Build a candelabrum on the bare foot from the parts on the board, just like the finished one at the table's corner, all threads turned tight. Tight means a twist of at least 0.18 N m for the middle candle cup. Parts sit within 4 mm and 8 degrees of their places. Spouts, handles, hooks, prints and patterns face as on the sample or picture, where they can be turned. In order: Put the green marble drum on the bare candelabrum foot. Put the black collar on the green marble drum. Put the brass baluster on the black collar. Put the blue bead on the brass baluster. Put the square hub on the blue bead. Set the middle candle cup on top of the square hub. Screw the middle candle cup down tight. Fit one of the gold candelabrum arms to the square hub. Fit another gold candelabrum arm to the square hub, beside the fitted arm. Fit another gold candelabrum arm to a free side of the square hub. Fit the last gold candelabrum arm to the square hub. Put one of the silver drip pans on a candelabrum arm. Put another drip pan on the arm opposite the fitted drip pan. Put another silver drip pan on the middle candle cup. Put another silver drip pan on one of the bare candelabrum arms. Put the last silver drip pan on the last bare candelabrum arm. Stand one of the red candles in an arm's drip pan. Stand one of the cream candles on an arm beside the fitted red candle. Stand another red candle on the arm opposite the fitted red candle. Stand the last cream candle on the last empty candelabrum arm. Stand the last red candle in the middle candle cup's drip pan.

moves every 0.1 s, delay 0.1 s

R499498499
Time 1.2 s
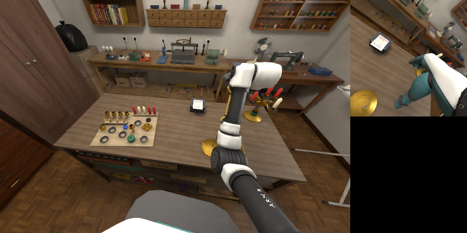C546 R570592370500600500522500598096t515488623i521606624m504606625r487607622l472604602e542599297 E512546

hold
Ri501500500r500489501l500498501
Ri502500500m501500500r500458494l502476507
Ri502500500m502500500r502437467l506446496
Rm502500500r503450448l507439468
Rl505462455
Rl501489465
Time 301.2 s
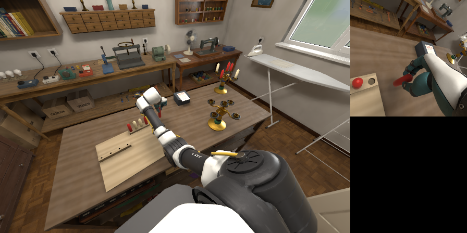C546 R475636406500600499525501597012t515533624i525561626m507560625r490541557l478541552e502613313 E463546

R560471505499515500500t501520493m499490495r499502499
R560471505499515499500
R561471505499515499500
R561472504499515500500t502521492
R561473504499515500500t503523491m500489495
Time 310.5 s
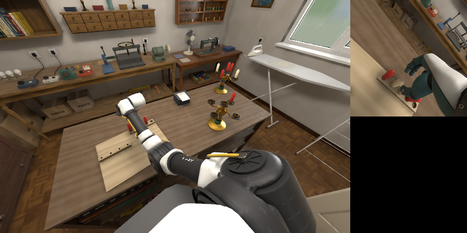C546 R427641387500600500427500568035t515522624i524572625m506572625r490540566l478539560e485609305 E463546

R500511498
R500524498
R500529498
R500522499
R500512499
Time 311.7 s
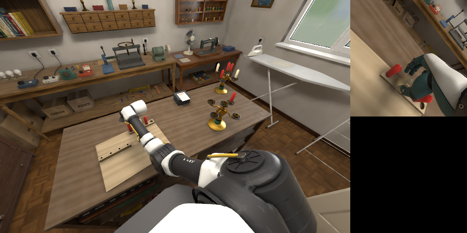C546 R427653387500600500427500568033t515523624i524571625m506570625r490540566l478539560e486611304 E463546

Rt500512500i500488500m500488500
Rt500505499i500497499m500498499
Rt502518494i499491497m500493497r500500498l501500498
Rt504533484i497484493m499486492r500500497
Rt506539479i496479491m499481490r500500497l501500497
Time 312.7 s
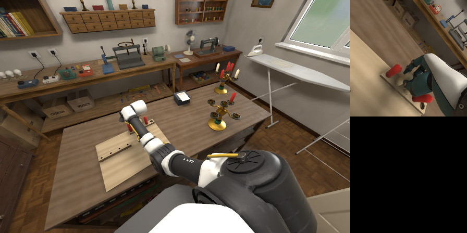C546 R426652387500600500427500568004t519540622i517568626m502550620r490540560l479539555e486611304 E463546

R507473497500502499500t499529484i502466485m503498499l500500498
R525469491500509499500t493521490i503468488m502504503r500501498l500501498
R544472484500516499500t490515494i500479494m501507504r500501498l500501498
R557476481500520499500t490516493i499479493m501505503
R561475483500522499500r499501499l500501499
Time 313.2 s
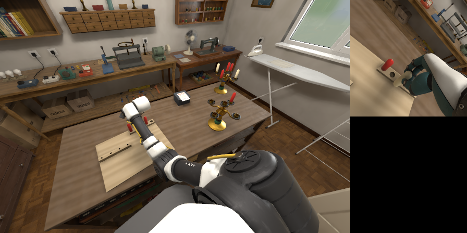C546 R441640382500600501440500580006t515540622i525568627m505554622r491541557l479540552e492618297 E463546

R562476486500522499500t498518493i496477493m501497500r499502499
R563475489499522499500t503515495i494475492
R563475493499522499500t506513496i495478492m500498500l500501500
R563475496499521499500t506510497i496483494m500502501
R563476499500521498500t506506498i496486495m500505502
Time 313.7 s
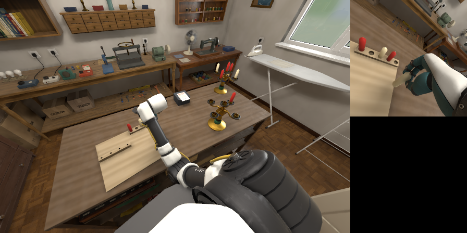C546 R472628378501600500473500596003t509540622i527563626m506552623r490543556l478542551e507625296 E463546

R563476502500521498500t507503500i496488497m501507503
R563477507500520499500t507501501i496489497
R563477511499519499500t506502500i497490497
R563478514499519499500t505502500i498493498m500499499r500500501l501500501
R561479518499518499500t504503499r500499503l501499502
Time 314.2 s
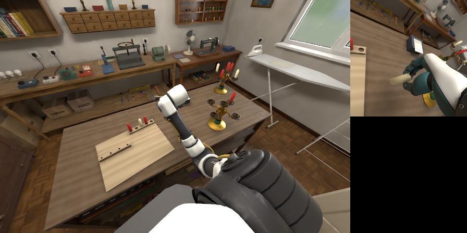C546 R503618382502600499507501600012t513533625i524562626m507559626r490543556l478542551e535622309 E463546

R560480522500517499500i499494498m500499499r500499503l501499503
R559482526500516498500r500499503
R557484529500516499500
R555486532500515499500t503508498i498493498m500499499
R553487536500514499500t503511497i498492498m500498499r500500499l500500499
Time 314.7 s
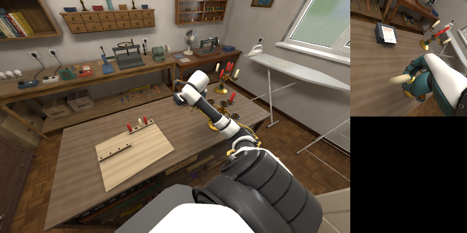C546 R533610395503600497535501594012t514532625i524561626m506557624r490542560l479541554e571598319 E463546

R551489539500512499500t503513496i498491497m499497498r500501498l500500498
R549491542500512499500t504515495i498489496m499496498r500501497
R546494542500510499500t504515496i498487496l500501498
R536498536500508499500t504517494i498485495m500496499r500501498
R526499528500506499500t504519494i497484494m500497499
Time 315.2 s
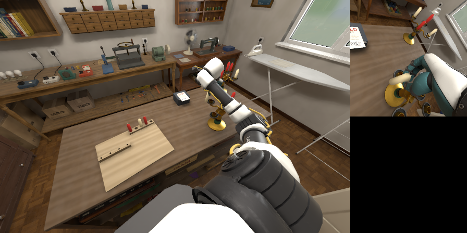C546 R557607415503600495552502586007t514536624i525563626m506552622r490543557l478542552e569590326 E463546

R513499514t505516495i497484495
R503498504t506513496i497486495
Rt506508497i498488496m500502501l500500499
Rt504502500i498491498m501506503
Rt503502500i498492498r500499501l501499501
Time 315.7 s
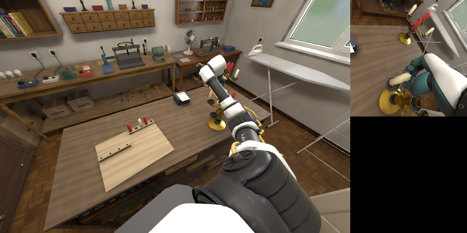C546 R560607419504600495554502584009t514535624i525563626m506553623r490543556l478542551e565590328 E463546

R500499499501500500500r500499503l501499503
R500499499501500499500r500499503
R501500497500500493500
R501503495500499487500
R500507495500499489500
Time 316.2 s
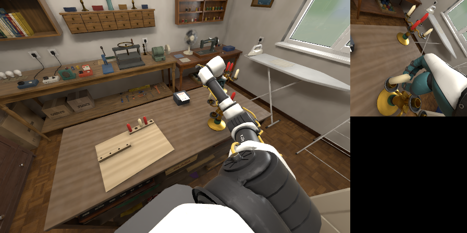C546 R561608418512599496554497584012t515532625i524562626m507557624r490542559l478541554e563593328 E463546

R500510497i499494498r500499501l501499501
R500512498500500499500m500501500r500499502l501499502
R501516498
R500516498t500505498m499500500
R500513498t499499500i500502501m500501501r500500502l500500502
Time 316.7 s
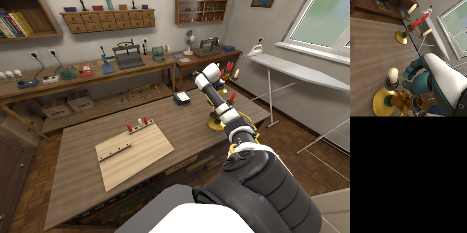C546 R562615418517599496553495585004t516538624i523556624m506557624r490541561l479540555e562596326 E463546

R499507498
Rt499497501r500500502
Rr500500502l500500502
hold
Rt500497500i500503500m500503500r500500502l500500502
R490504502501497502500t500486500i500514500m500514500
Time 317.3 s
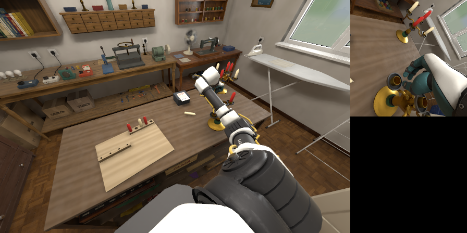C546 R562618418516599496553495585008t515535624i523558625m507558625r490541564l479539559e563597325 E463546

R476511506502492505500r500499501
R462522509502487508500r500499501
R455530512502485510500
R457540512502485510500
R462548510502487509500
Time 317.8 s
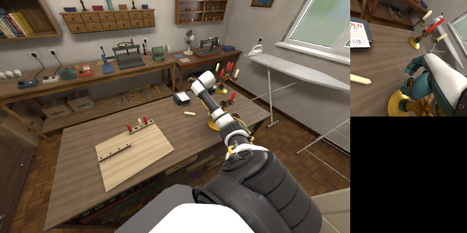C546 R546628422505600500538498592035t515522624i523572625m507572625r490540566l478540559e555603324 E463546

R470553508501490508500
R476554506501492506500
R482547504501494504500
R487538502501495503500
R494521501
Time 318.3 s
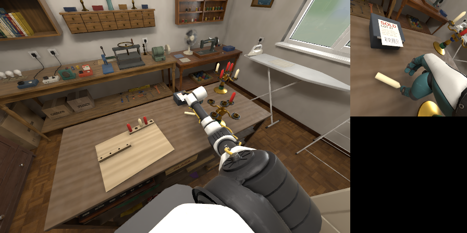C546 R533653426495600501523500597036t515522624i523572625m507572625r490540566l479540559e544609322 E463546

R498508499
hold
R500498498
hold
R500502498
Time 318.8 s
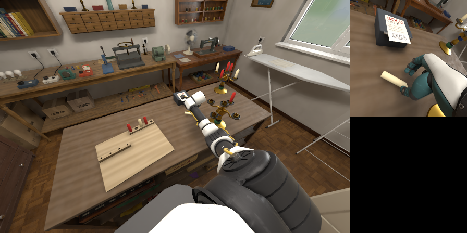C546 R532658427493600502522500598036t515522624i523572625m507572625r490540566l479540559e543610322 E463546

R499514499
R498525499
R498527498
R499519498
R499510498
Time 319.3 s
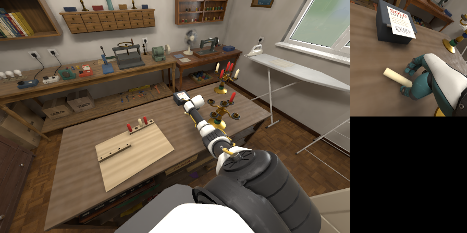C546 R531667427493600501522500598036t515522624i523572625m507572625r490540566l479540559e539611322 E463546

hold
hold
hold
hold
Rt501510500i498490500m497494500
Rt501514500i498492501m497489500
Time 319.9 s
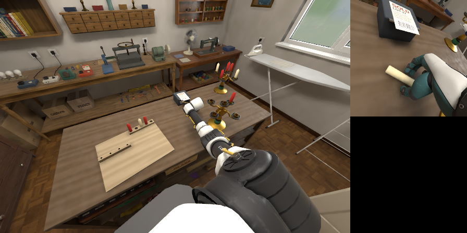C546 R531669427493600502522500598032t515523624i523570626m506571625r490540566l479540559e538611322 E463546

Ri499492500m496491501
Ri499493499m498491501
Rt500506500i499490499m499491501
Rt501510498i499489498m501490500
Rt501515497i499488497m503490498
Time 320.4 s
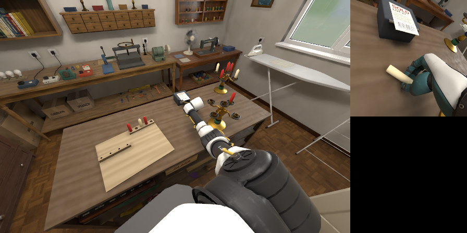C546 R531668427494600502522499598016t516529626i521561627m502560628r490540566l479540559e539611322 E463546

Rt501521494i499485495
Rt501525492i500484494
Rt500526491i500485494
hold
hold
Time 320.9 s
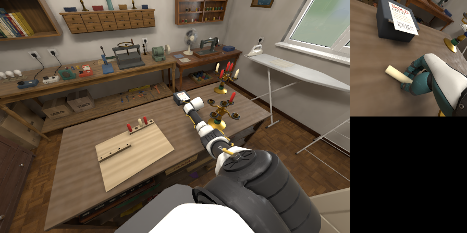C546 R531668427494600502522499598015t517530626i522560626m504559628r490540566l479540559e539611322 E463546

R499493498
R499484498
R500477499
R500476499
R500483498
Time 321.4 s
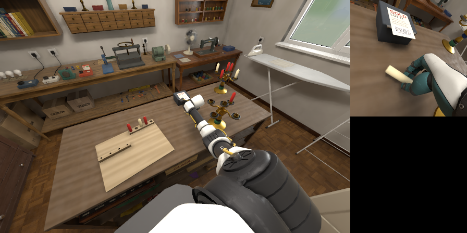C546 R531662427494600502522500598015t516530626i522560626m504560629r490540566l479540559e541610321 E463546

hold
hold
hold
R503487499498499492500
R507476497496498483500
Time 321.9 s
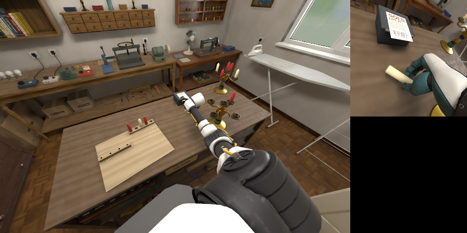C546 R532660427497600501522500598015t516530626i522560626m504560629r490540566l479540559e542610322 E463546

R510465496494496476500
R511462495494496473500
R512458495494496472500
R512457495494496471500
R513457495494496471500
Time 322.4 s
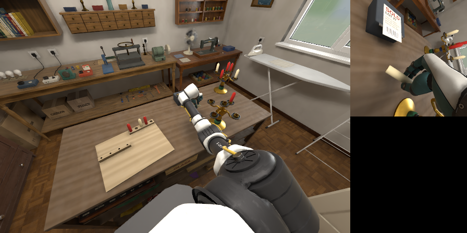C546 R540641425541591492515501599015t516530626i522560626m504560629r490540566l479540559e533607327 E463546

R513458495495496471500
R513459494495496471500
R513462494495496472500
R514465494496496472500
R514469494496496471500
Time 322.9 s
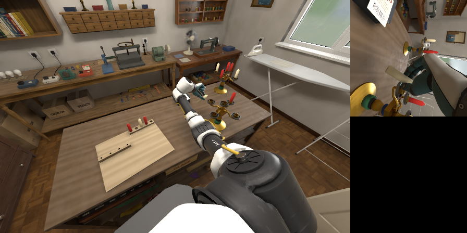C546 R548621423579560490510504599015t516530626i522560626m504560629r490540566l479540559e527604328 E463546

R514474494497496471500
R515480494497496471500
R516487493497496472500
R516492494497496472500
R513498494498496476500
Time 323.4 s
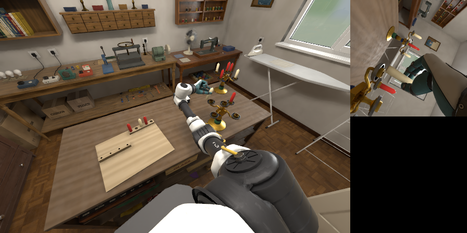C546 R556611421599515494505506600015t516530626i522560626m504560629r490540566l479540559e530608325 E463546

R510502495499497481500
R506502497500498489500
hold
hold
hold
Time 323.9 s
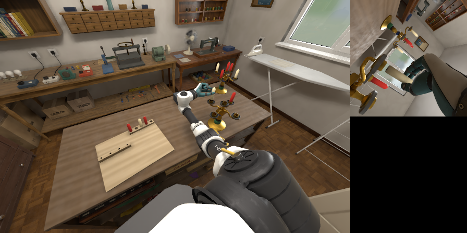C546 R559611420600497497503506600015t516530626i522560626m504560629r490540566l479540559e533611323 E463546

hold
hold
R500497497
hold
hold
R500498498
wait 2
R500502498500500499500
R499506498
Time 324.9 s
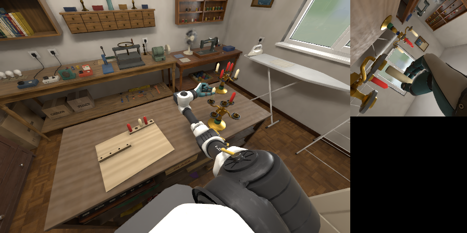C546 R559611420600497497503506600015t516530626i522560626m504560629r490540566l479540559e533611322 E463546

R499509498
R499507498
R500504498
hold
hold
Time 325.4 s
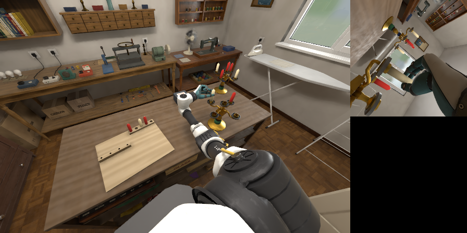C546 R559615420600496497503506600015t515530626i522560626m504560629r490540566l479540559e533611322 E463546

hold
R500501498
R500503498
R500505498
R500506498500500501500
R500507497
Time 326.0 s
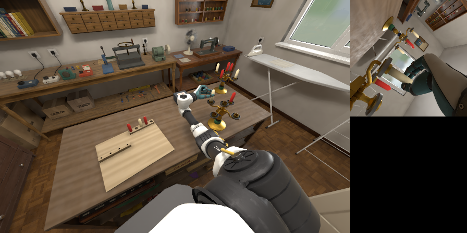C546 R559616420600496497503506600015t515530626i522560626m504560629r490540566l479540559e532611322 E463546

R500508497499500502500
R500509497
R500509498
R500508498500500501500
R500507497
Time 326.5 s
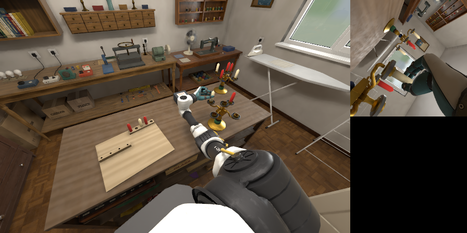C546 R559619420600498497503506600015t514530626i522560626m504561629r490540566l479540559e532612322 E463546

hold
hold
hold
R500506498499501502500
R500507498
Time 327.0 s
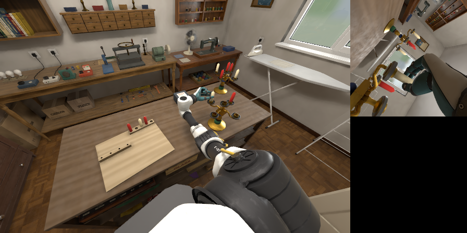C546 R559619420600498497503505600015t512531625i522560626m504561629r490540566l479540559e532612322 E463546

R500507498499500502500
hold
hold
hold
R500501498t501503499i500499499m500495498
R500498498500500500500t501500500i500499500m500499500
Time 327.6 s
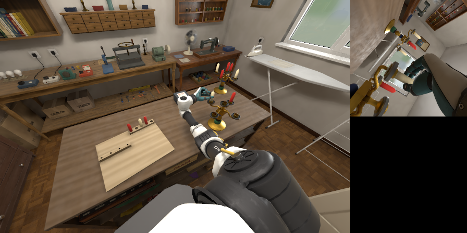C546 R559620420600500497503505600016t510530625i522561626m504561629r490540566l479540559e532611323 E463546

R500497498t500498500i500502500m500502500
Rt500497500i499504500m500505500
Rt502492499i500510499m500512498
Rt504488499i501512499m501513497
Rt504493499i502508499m501508497
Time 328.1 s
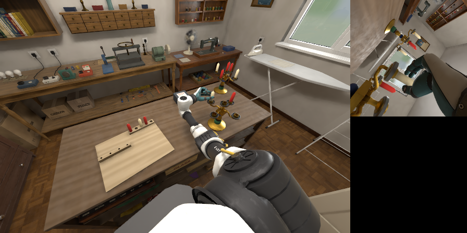C546 R559620419600500497503505600035t512522625i522570626m504572627r490540566l479540559e532612322 E463546

Rt502498500m502502498
Rt501502500i501500500
R493496499t501506499m501498499
R482493499t501510499i500497500m500496499r500500498l500500498
R467492497500500503500t501503500i500499500m500499500r499500500l500499500
R454494494501500508500t501507499i500496499m500496499r500500498l500500499
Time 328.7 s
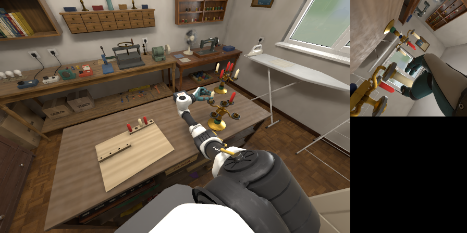C546 R555619420600500497503505600031t515526624i523572625m506571625r490540565l478539559e527611322 E463546

R444498491501499515500t500495500i501500500m500501500r500500501l501500501
R442503488501498521500t500495501
R442507487501498524500i500502501m500502501
R443508486501498525500
R443509486500498525500
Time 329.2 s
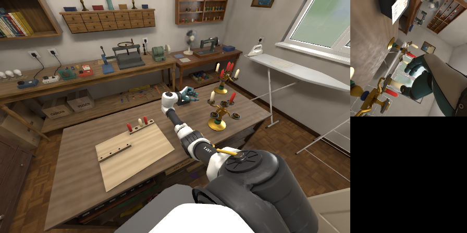C546 R528621415595530499499504600036t515522625i524572625m506572625r490540566l479539559e512611320 E463546

R441508486500498526500
R442508486500498526500
R443509486500498526500
R444510486500499525500
R443509486499499525500
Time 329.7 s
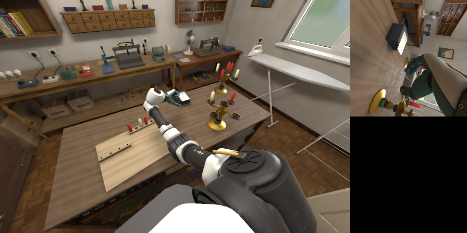C546 R498628409573568503494502600036t515521625i524572626m506572625r490540566l479539559e499610315 E463546

R444509486499498525500
R444509486499498526500
R444511486499498526500
R444511486498498526500
R446511487498498525500
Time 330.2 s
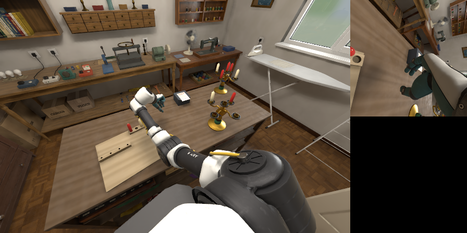C546 R468635403537593502491501600036t515521625i524572626m506572625r490540566l479539559e490609310 E463546

R448510487498498524500
R455509489499498521500
R464507490499499517500
R477504493499499511500
R489501496
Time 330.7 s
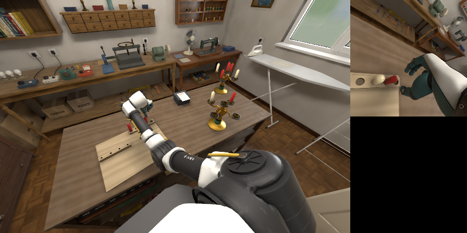C546 R444641398502600500488500599036t515521625i524572626m506572625r490540566l479539559e487609306 E463546

hold
hold
hold
hold
R501511499
R501524499
